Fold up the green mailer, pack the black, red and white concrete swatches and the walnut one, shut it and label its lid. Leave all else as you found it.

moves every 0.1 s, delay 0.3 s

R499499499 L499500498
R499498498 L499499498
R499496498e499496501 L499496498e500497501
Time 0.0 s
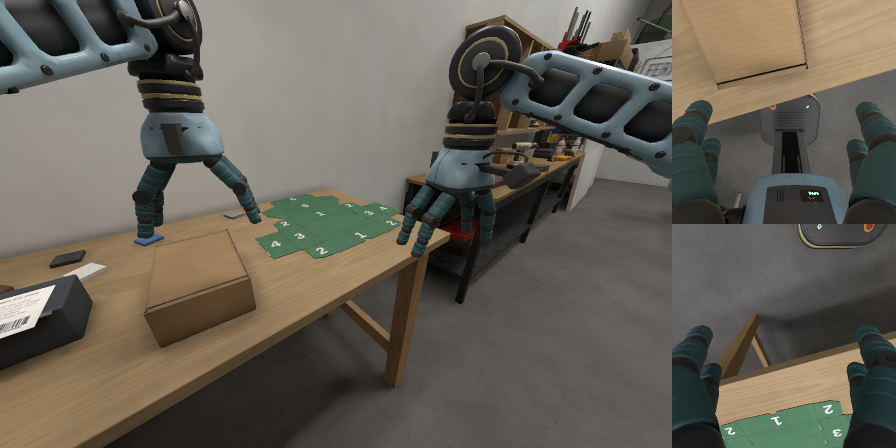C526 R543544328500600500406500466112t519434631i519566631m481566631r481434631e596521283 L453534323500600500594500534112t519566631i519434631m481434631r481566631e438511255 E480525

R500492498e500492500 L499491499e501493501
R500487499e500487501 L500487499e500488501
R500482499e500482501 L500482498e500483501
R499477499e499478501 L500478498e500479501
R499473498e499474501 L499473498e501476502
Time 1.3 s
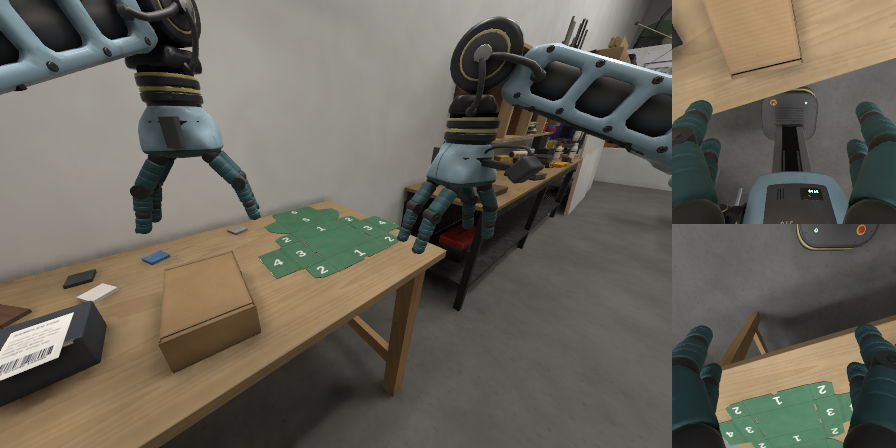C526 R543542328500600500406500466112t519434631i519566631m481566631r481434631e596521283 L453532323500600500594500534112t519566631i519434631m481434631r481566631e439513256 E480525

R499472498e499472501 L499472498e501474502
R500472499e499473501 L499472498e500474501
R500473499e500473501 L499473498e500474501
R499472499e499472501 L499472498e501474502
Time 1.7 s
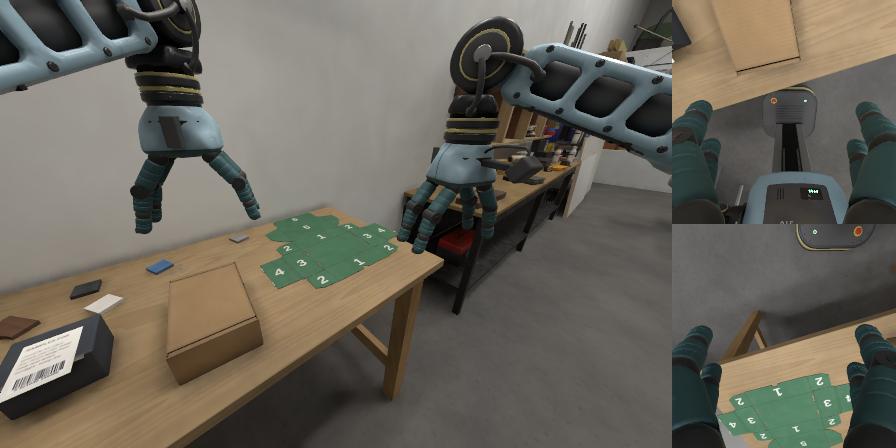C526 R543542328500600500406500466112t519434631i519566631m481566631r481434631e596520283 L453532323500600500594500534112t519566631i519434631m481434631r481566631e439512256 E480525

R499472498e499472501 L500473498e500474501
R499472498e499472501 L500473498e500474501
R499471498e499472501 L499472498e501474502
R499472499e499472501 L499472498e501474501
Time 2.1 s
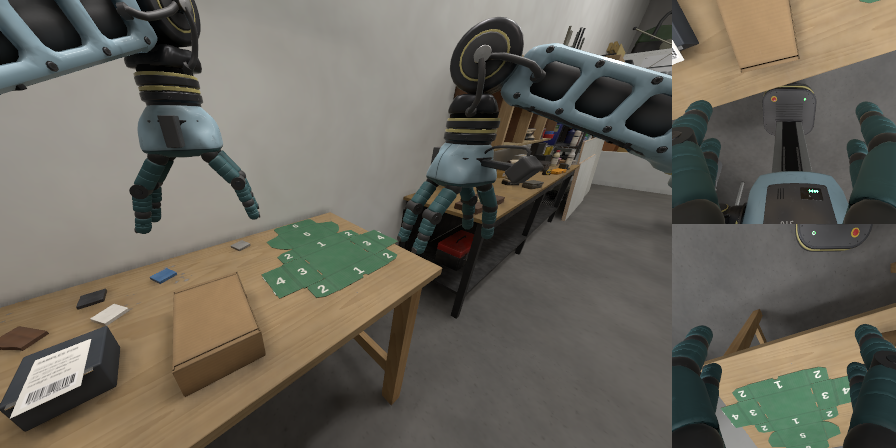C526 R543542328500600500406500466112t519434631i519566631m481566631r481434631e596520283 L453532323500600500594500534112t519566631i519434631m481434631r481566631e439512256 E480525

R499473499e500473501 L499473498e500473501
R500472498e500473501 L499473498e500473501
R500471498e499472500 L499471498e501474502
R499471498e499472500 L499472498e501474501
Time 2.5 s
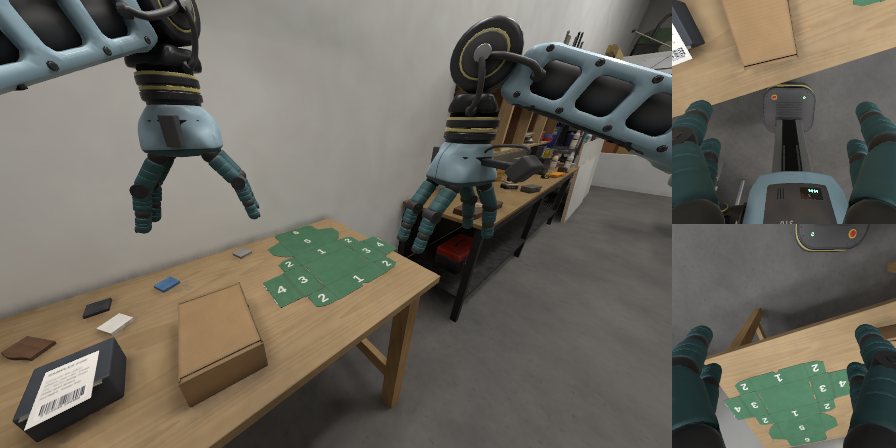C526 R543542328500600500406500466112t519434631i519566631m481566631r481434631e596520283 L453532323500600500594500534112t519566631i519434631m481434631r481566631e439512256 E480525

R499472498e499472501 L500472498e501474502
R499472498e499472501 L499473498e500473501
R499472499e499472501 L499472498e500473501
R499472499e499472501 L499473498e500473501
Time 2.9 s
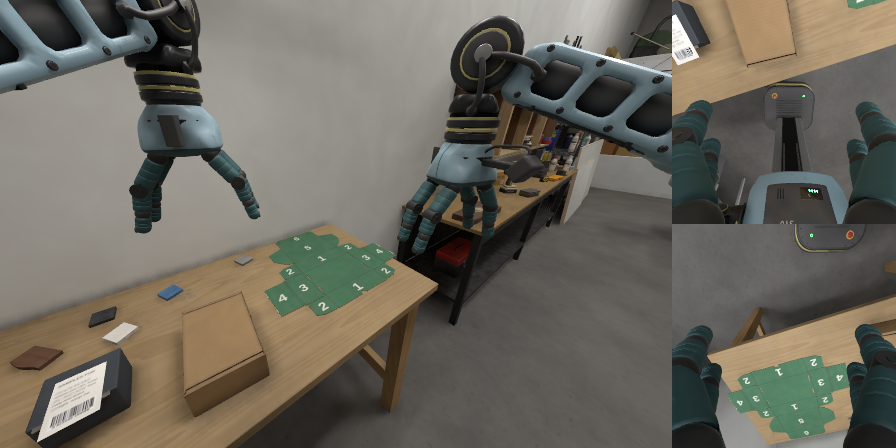C526 R543542328500600500406500466112t519434631i519566631m481566631r481434631e596521283 L453532323500600500594500534112t519566631i519434631m481434631r481566631e439513256 E480525

R499472498e499472501 L499472498e500474501
R499471498e499472501 L499472498e501474502
R500472498e500472501 L499472498e500474501
R500471498e499472501 L500472498e501474502
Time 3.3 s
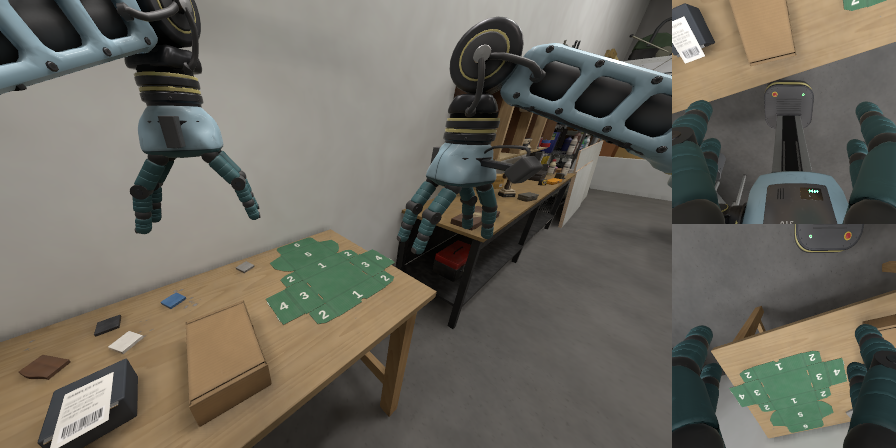C526 R543542328500600500406500466112t519434631i519566631m481566631r481434631e596521283 L453532323500600500594500534112t519566631i519434631m481434631r481566631e439513256 E480525

R500471498e499472501 L499472498e501474502
R499471498e499472501 L499472498e501474501
R499474498e500473501 L499474498e499472500
R499477498e501474501 L499478498e496470497
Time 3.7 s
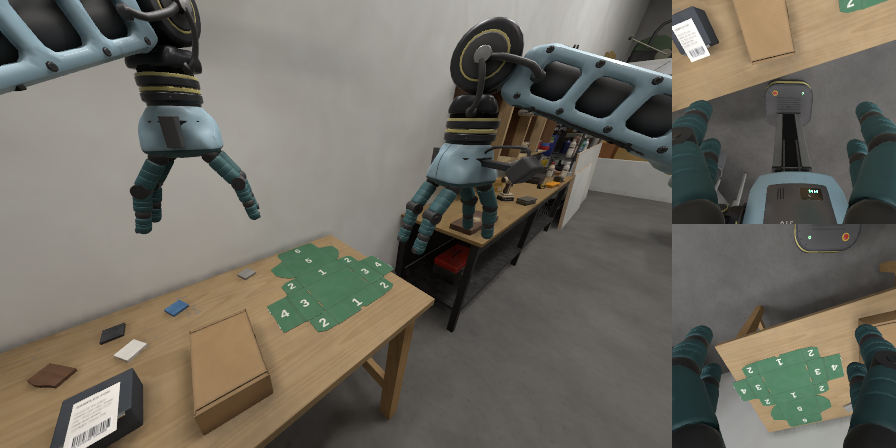C526 R543542328500600500406500466112t519434631i519566631m481566631r481434631e596521283 L453532323500600500594500534112t519566631i519434631m481434631r481566631e439513256 E480525

R499482498e501478501 L499482497e496475497
R499487499e500485501 L499487497e497483499
R499492498e500491501 L499492497e499492501
hold
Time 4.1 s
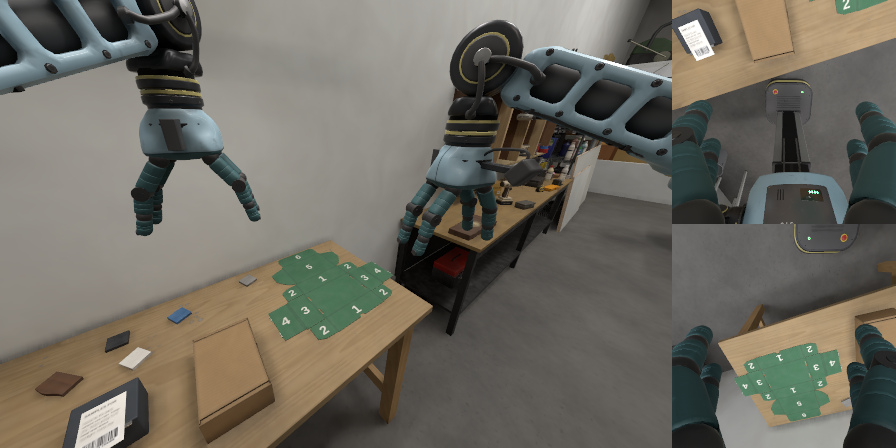C526 R543544328500600500406500466112t519434631i519566631m481566631r481434631e596521283 L453533323500600500594500534112t519566631i519434631m481434631r481566631e438512255 E480525

hold
hold
E502503
E514521
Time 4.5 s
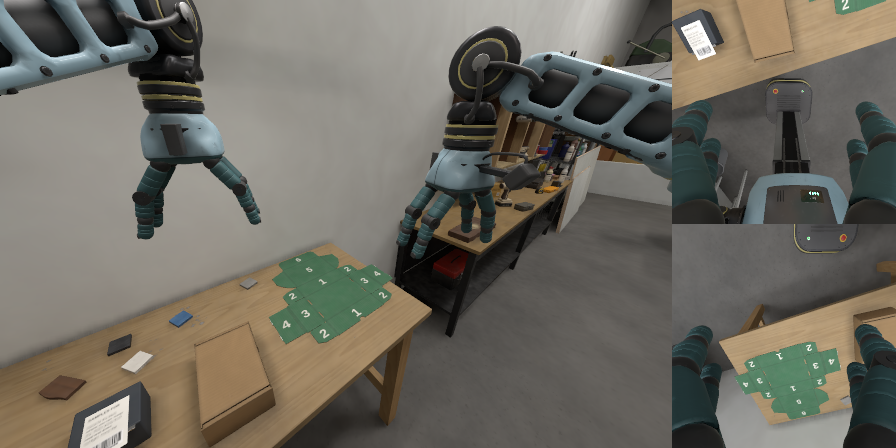C526 R543544328500600500406500466112t519434631i519566631m481566631r481434631e597521283 L453534323500600500594500534112t519566631i519434631m481434631r481566631e438511255 E480525

E533552
L499499498 E552583
E564602
E562599
R499499499 E547575
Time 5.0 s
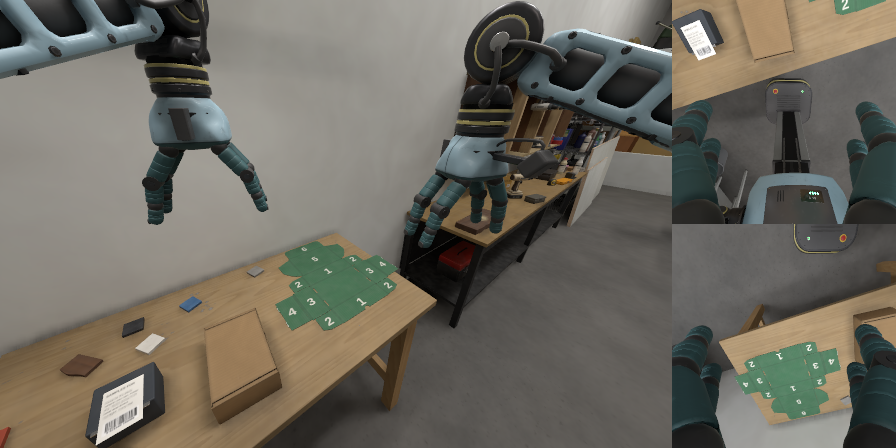C532 R551541324500600500404500473112t519434631i519566631m481566631r481434631e600518276 L460531327500600500596500527112t519566631i519434631m481434631r481566631e440509260 E485532

hold
hold
hold
hold
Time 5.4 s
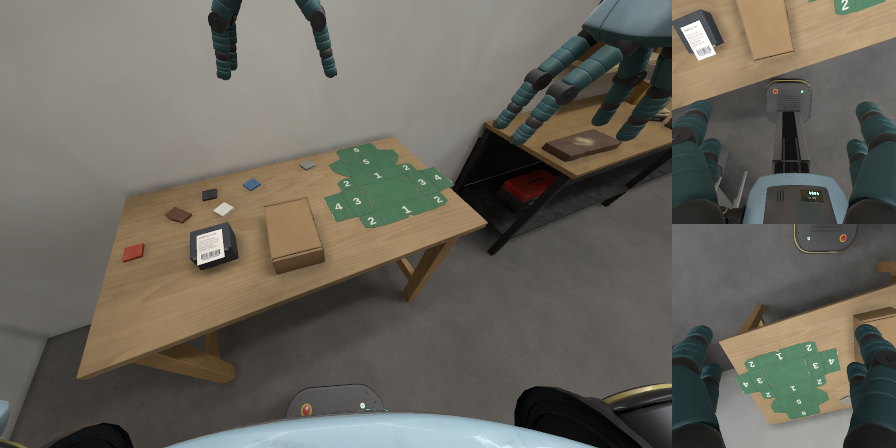C555 R574533312500600500400500499112t519434631i519566631m481566631r481434631e610509253 L487522337500600500600500502112t519566631i519434631m481434631r481566631e450500278 E499555

hold
hold
hold
B501499500
B502495502
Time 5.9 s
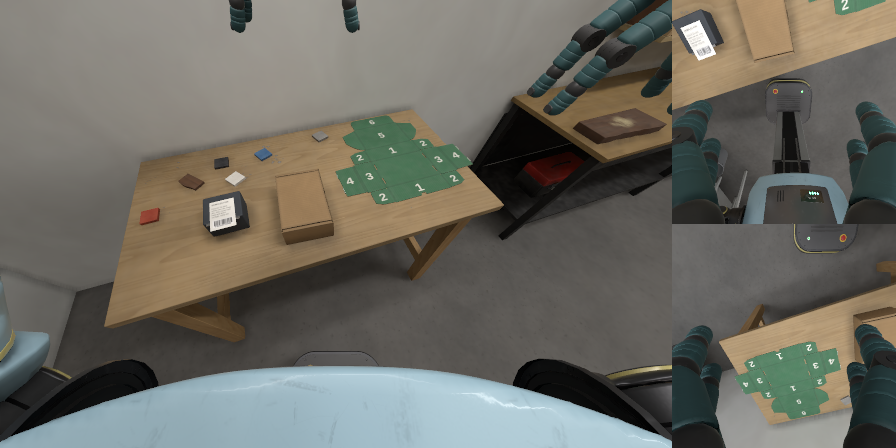C557 R575532312500600500400500500112t519434631i519566631m481566631r481434631e610509251 L488522338500600500600500500112t519566631i519434631m481434631r481566631e451500279 E500556

B504488504
B507481507
B510476509
B512470510
B514465512
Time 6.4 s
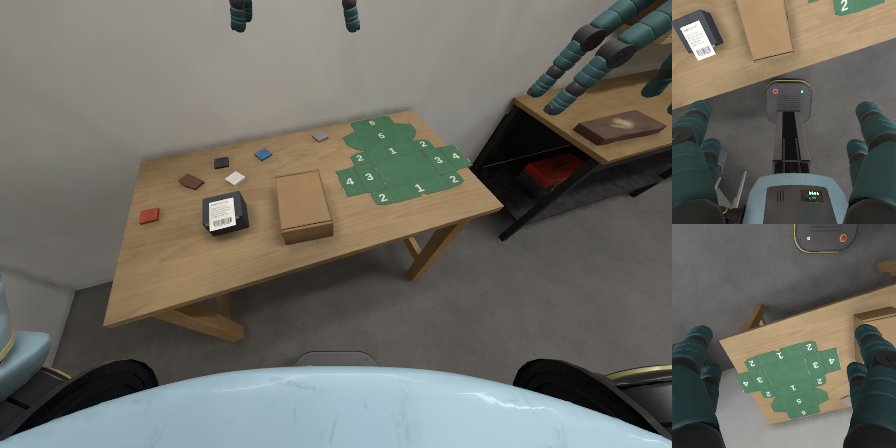C557 R575532312500600500400500500112t519434631i519566631m481566631r481434631e612509253 L488522338500600500600500500112t519566631i519434631m481434631r481566631e454500280 E500556

B517459514
B519455516
B520451517
B521447519
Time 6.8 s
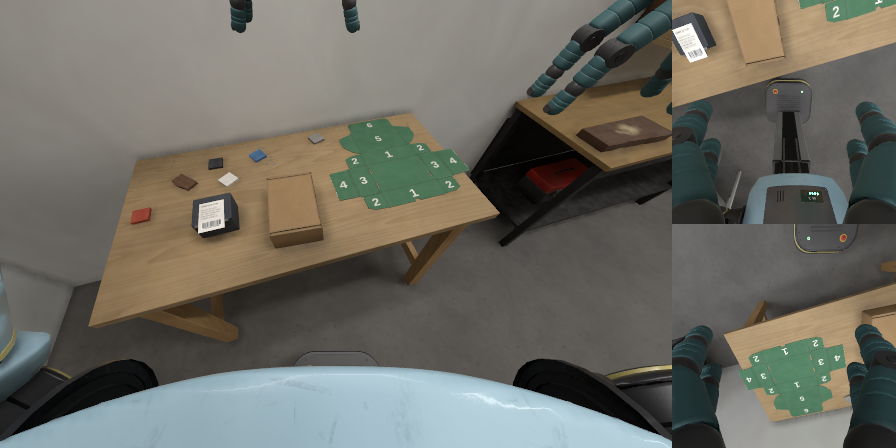C557 R575532312500600500400500500112t519434631i519566631m481566631r481434631e612509253 L488522338500600500600500500112t519566631i519434631m481434631r481566631e454500280 E500556

B523444520
B524441521
B525439521
B526438522
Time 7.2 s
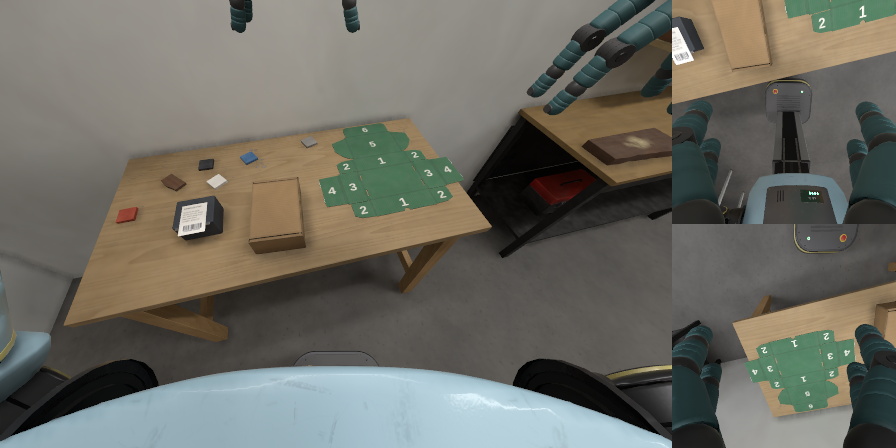C557 R575532312500600500400500500112t519434631i519566631m481566631r481434631e613509254 L488522338500600500600500500112t519566631i519434631m481434631r481566631e454500280 E500556

B526437522
B526437522
B526437522
B525438522
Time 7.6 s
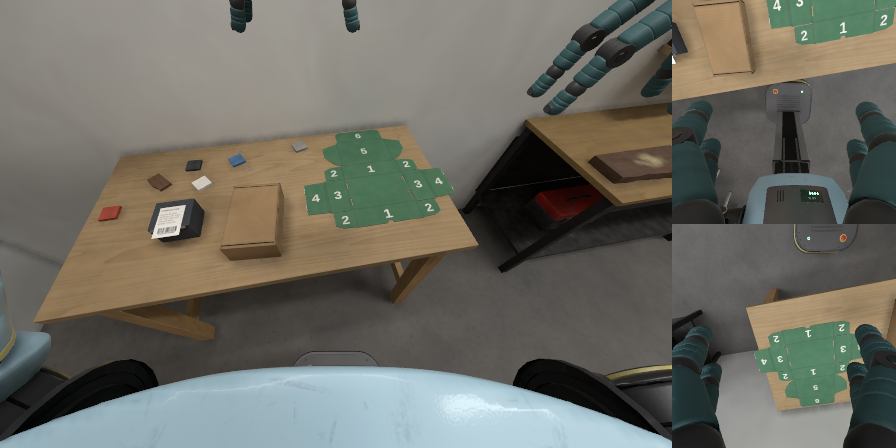C557 R575532312500600500400500500112t519434631i519566631m481566631r481434631e610509252 L488522338500600500600500500112t519566631i519434631m481434631r481566631e451500279 E500556

B524440521
B524443520
B523446519
B521449519
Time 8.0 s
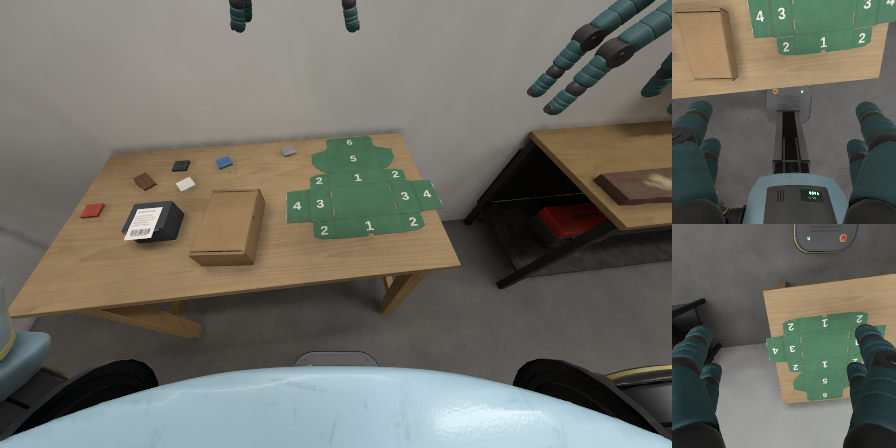C557 R575532312500600500400500500112t519434631i519566631m481566631r481434631e609509251 L488522338500600500600500500112t519566631i519434631m481434631r481566631e451499279 E500556

B519452517
B517457515
B515462513
B513467512
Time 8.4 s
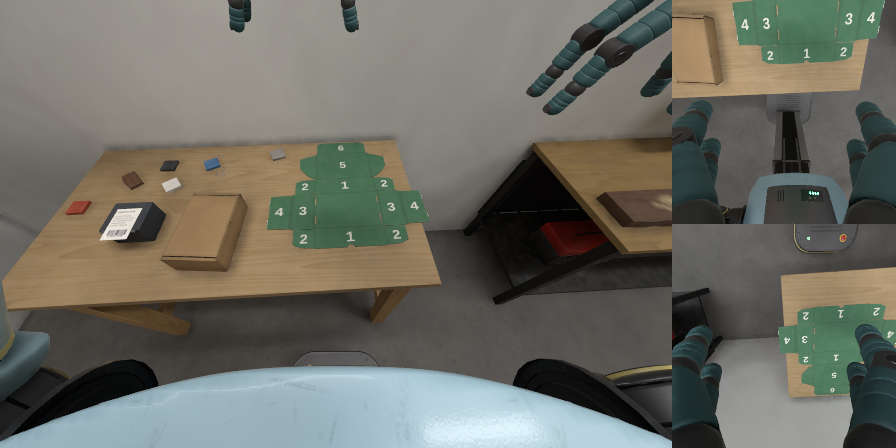C557 R574532312500600500400500500112t519434631i519566631m481566631r481434631e611509253 L488522338500600500600500500112t519566631i519434631m481434631r481566631e452499279 E500556

B511472510
B509479508
B506485505
B504491503
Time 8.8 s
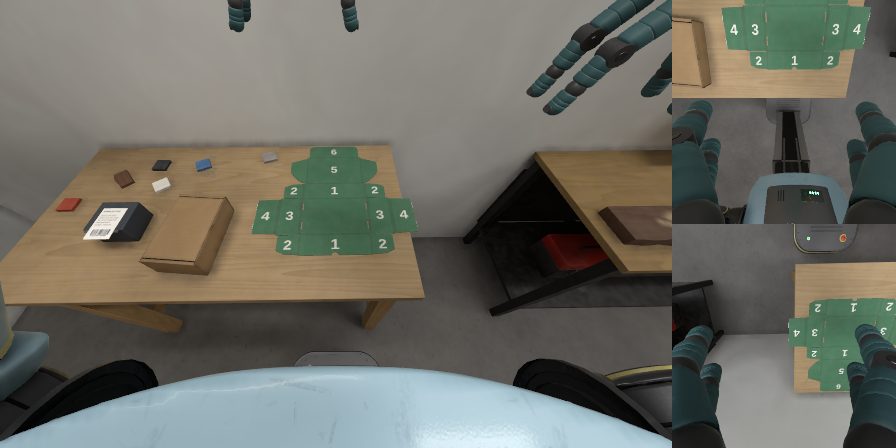C557 R574532311500600500400500500112t519434631i519566631m481566631r481434631e610508252 L488521337500600500600500500112t519566631i519434631m481434631r481566631e451499279 E500556

hold
hold
hold
hold
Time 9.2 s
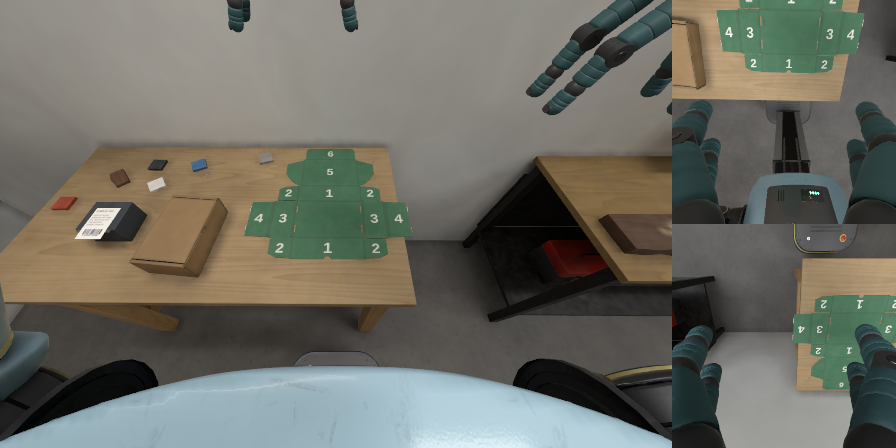C557 R574532311500600500400500500112t519434631i519566631m481566631r481434631e609508251 L488521337500600500600500500112t519566631i519434631m481434631r481566631e450499278 E500556

hold
hold
L500501500500501499500
L502505502500504497500
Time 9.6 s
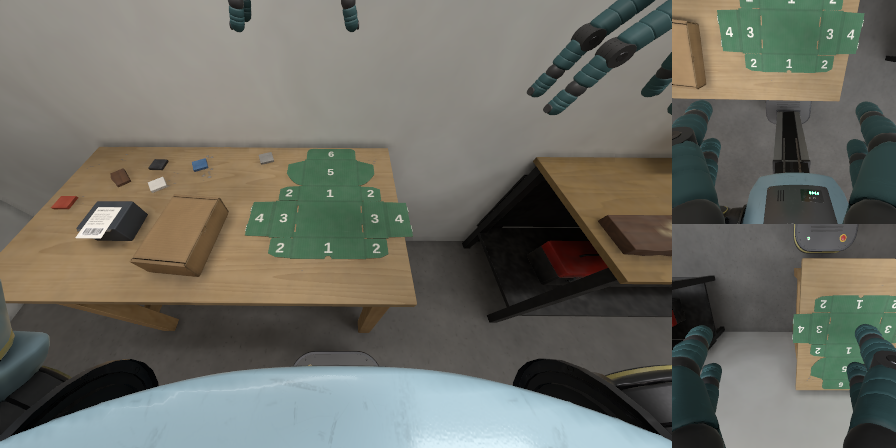C557 R575532312500600500400500500112t519434631i519566631m481566631r481434631e610509252 L488521338500600500600500500112t519566631i519434631m481434631r481566631e452500279 E500556

L506513506499508493500
L513523512499514487500e495507509
L521533519500520481500e492510512
L529541524501524475500e489513515
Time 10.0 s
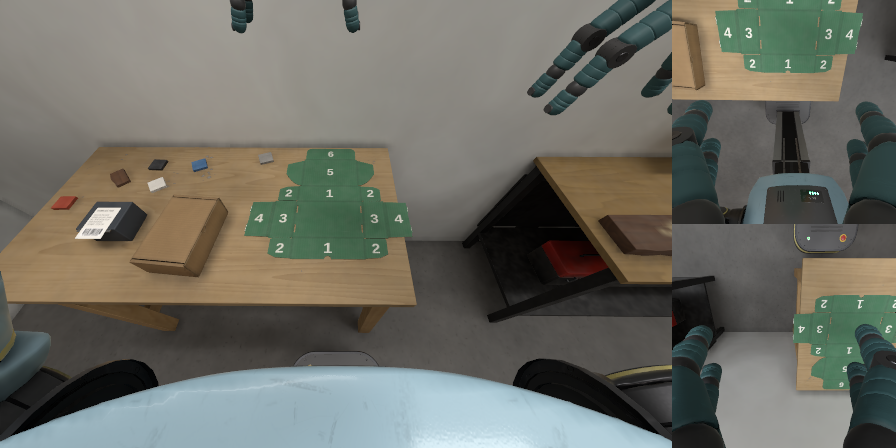C557 R575532312500600500400500500112t519434631i519566631m481566631r481434631e610509251 L489522338502600500600498498112t519566631i519434631m481434631r481566631e450500280 E500556

L535548528503526469500e484517519
L539553531506525463500e481521522
L539557536511521458500e477525523
L535560541515514456500e475529523
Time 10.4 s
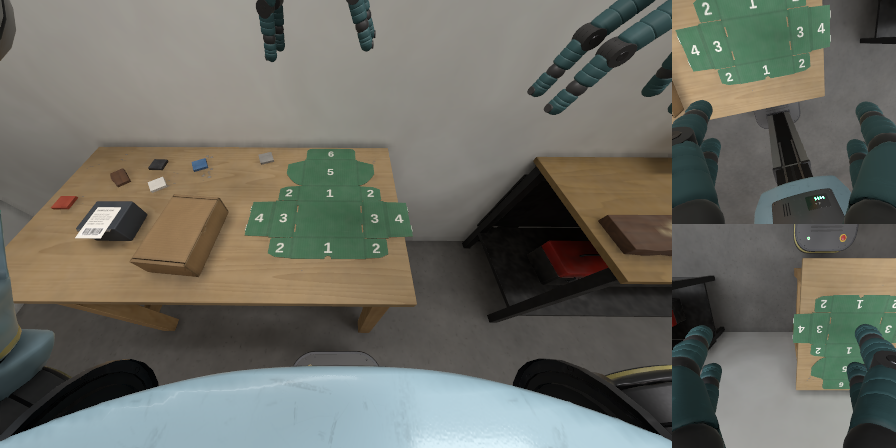C557 R575532312500600500400500500112t519434631i519566631m481566631r481434631e610509252 L497533345522597496594478476112t519566631i519434631m481434631r481566631e448504284 E500556

L526565548520505457500e472533523
L511574555524493462500e470537523
L490588560526481471500e469541522
L465608559523470484500e468545518
